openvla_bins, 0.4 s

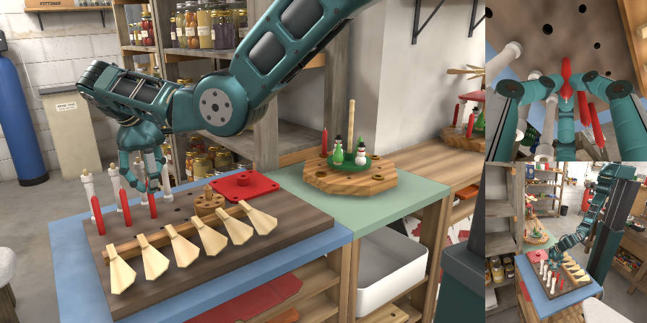R -204 53 755, 6 93 36, -46 35 -82, 8, tips 0 -12 151, 11 6 151, -10 6 152. Base. Camera 1213, -6 -93 -36

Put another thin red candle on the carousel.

146 100 131 129 133 130 7 128 128 128 128 129 129 128 128 128 128 128 128
